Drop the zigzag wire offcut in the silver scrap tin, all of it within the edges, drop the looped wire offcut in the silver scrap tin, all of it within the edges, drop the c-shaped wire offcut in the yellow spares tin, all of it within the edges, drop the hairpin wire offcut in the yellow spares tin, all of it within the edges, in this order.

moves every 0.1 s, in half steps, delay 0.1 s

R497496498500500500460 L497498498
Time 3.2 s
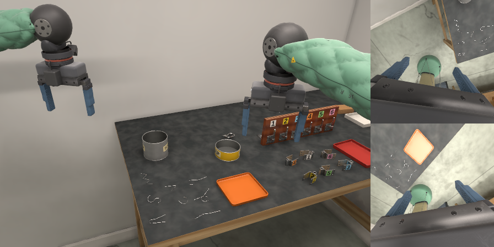C528 R551587390500600500597500475110e597552273 L423580410500600500597500475110e298541402

R483508506500510500460
R460524516500524500460
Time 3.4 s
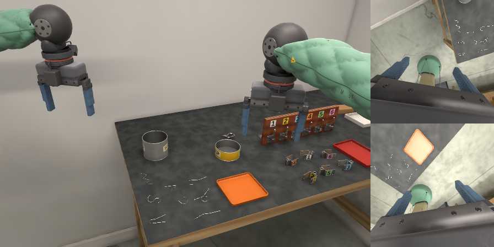C528 R550587390500600500597500475110e597552273 L423580410500600500597500475110e298541402

R442538524500534500460
R433542527500538500460
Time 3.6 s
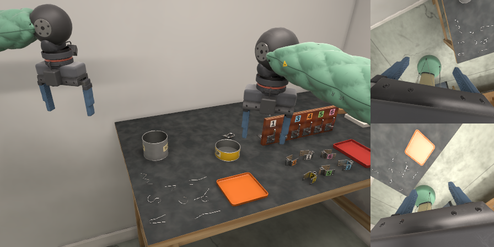C528 R546591392500600500594500465068e596551276 L423580410500600500597500475110e298541402

R433542527500540500462e483486560
R437540528500538500500e481484559
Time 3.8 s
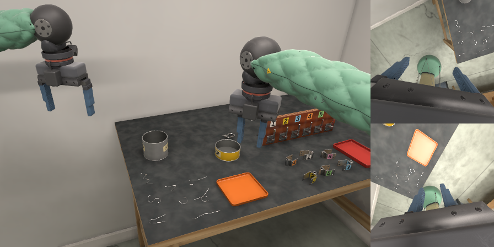C528 R538596395500600499587500451029e595551281 L423580411500600500597500475110e298541402

R438540526500538500500
R436542525502538501500
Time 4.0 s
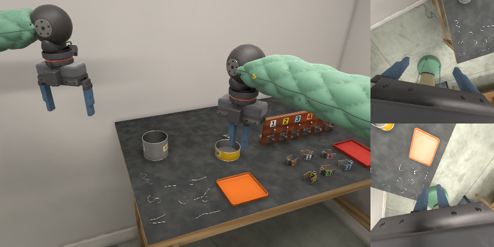C528 R532601398500600499580500439022e593549286 L423580410500600500597500475110e298541402

R435540527503538499500
R435540527501538498500e474490568
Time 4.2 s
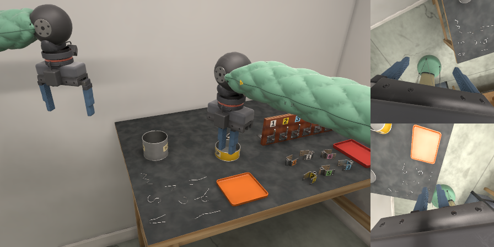C528 R525606401500600500570500428022e591548292 L423580410500600500597500475110e298541402

R434542528500538500500e473492570
R434542528502538501500e471496569
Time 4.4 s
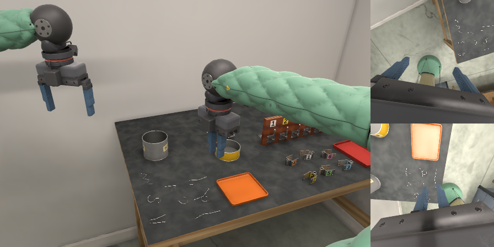C528 R519610405501600500559499419022e589547298 L423580410500600500597500475110e298541402

R437540528502538501500
R435540527500540500500
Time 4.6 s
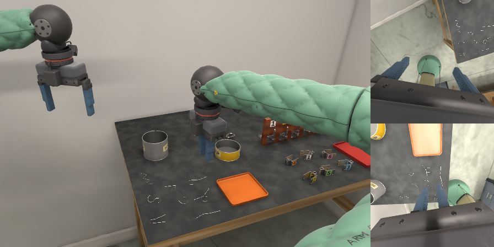C528 R512615408500600500547500412022e586546304 L423580410500600500597500475110e298541402

R438542526500540500500
R435542527502538501500e463502571
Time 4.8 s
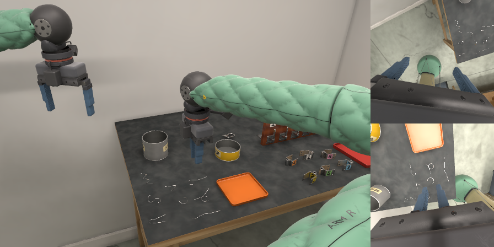C528 R505620411500600499533499406022e583546311 L423580410500600500597500475110e298541402

R435542527502538501500
R434542528500540500500
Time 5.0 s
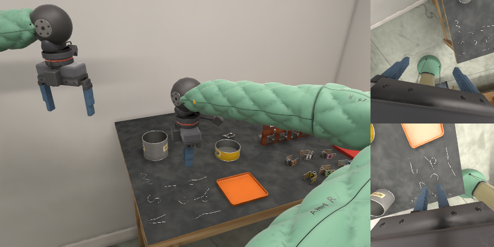C528 R499625414500600500520500402022e580546317 L423580410500600500597500475110e298541402

R434542528500540500500
R437540528502538501500
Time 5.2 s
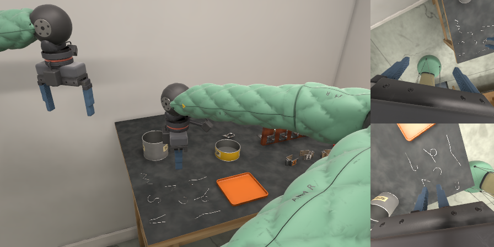C528 R492630417500600499504499400022e576546324 L423580410500600500597500475110e298541402

R438540526502538501500e453510567
R438544526500538500500e450510568
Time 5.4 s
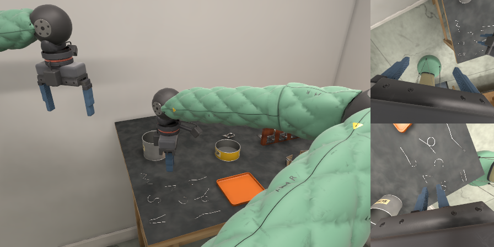C528 R486634420500600500490500400022e572547330 L423580411500600500597500475110e298541402

R438546526501538498500e446516571
R441550525501538498500e450524565
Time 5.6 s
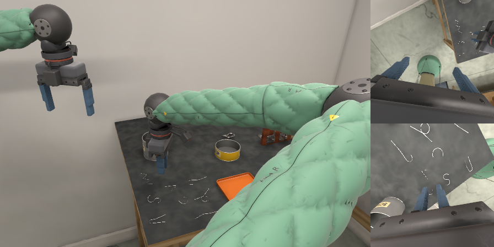C528 R479640423500600499476499403022e567547337 L423580410500600500597500475110e298541402

R450552521502536501500e454528559
R467554513502532501500
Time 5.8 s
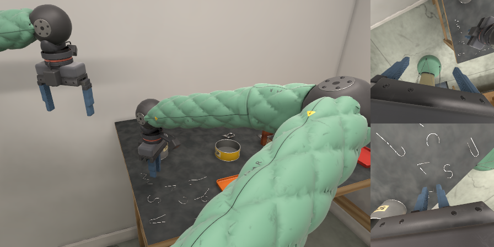C528 R473645426501600499463500407022e561548343 L423580410500600500597500475110e298541402

R481540505502522501500
R493518500
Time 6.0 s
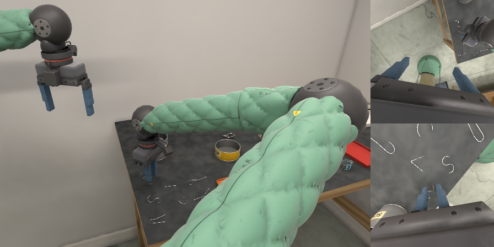C528 R470651428500600500453500412022e558550347 L423580411500600500597500475110e298541402

hold
hold
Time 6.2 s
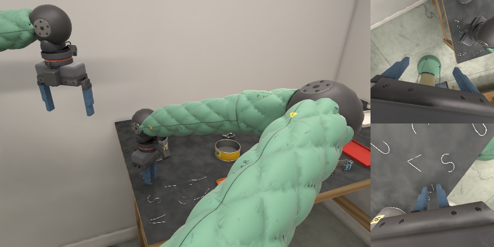C528 R469653428500600500451500413022e557552349 L423580411500600500597500475110e298541402

hold
hold
hold
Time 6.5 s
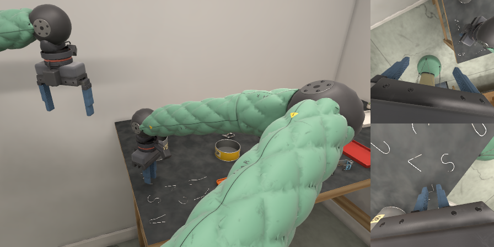C528 R469652428500600500451500413022e558552349 L423580410500600500597500475110e298541402

R502494497
hold
hold
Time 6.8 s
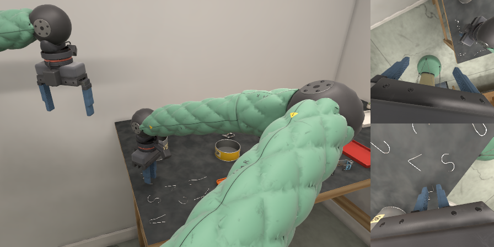C528 R469652428500600500451500413022e558552348 L423580411500600500597500475110e298541402

hold
R499500497500500500494
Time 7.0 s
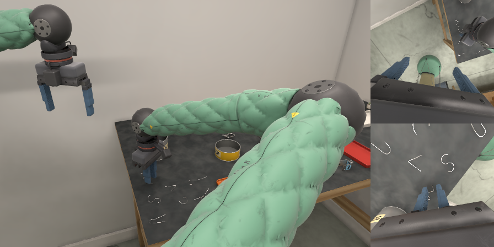C528 R470652428500600500451500413022e558552348 L423580410500600500597500475110e298541402

R499518497
R499534497
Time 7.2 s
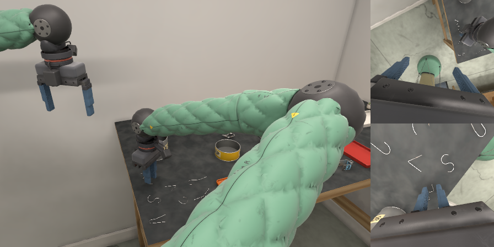C528 R469652428500600500451500413021e558552348 L423580410500600500597500475110e298541402

R501532498500500500495
R501516498
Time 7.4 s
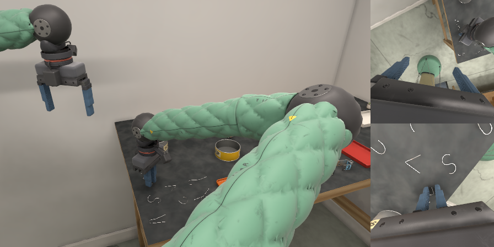C528 R469657428500600500451500413010e558554349 L423580410500600500597500475110e298541402

R499504497500500500497
hold
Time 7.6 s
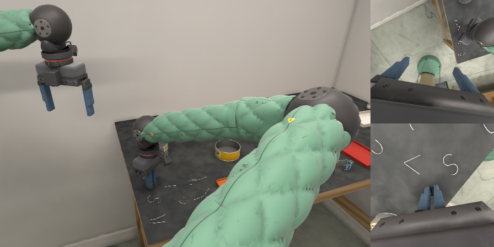C528 R470658428500600500451500413005e558555350 L423580411500600500597500475110e298541402

R499496497500500500497
R501496498
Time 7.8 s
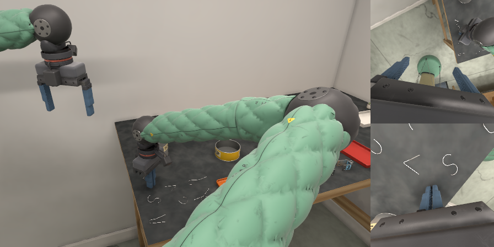C528 R469658428500600500451500413000e557555350 L423580410500600500597500475110e298541402

hold
R501494498
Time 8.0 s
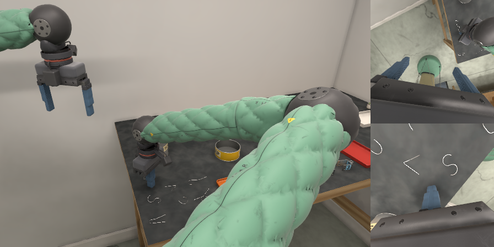C528 R470658428500600500451499413000e558555350 L423580410500600500597500475110e298541402

R499478502
R500458507
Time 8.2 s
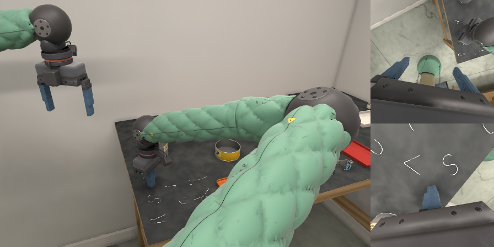C528 R470658428500600499451499413000e558555350 L423580411500600500597500475110e298541402

R502434513501498498500e489476503
R503418518500496500500e487470502
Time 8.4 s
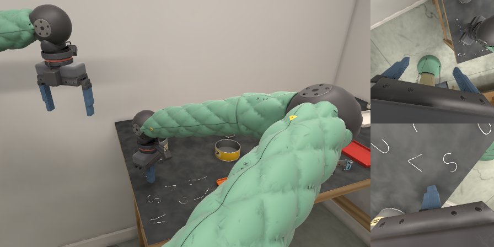C528 R470651429500600500452500412000e557551349 L423580410500600500597500475110e298541402

R501406526500488500500e487472502
R503416527500482500500e488482505
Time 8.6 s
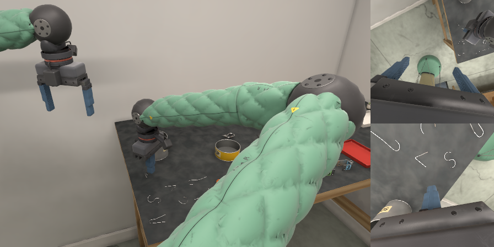C528 R470644431500600500454500411000e557549348 L423580410500600500597500475110e298541402

R501446517500486500500
R502482504
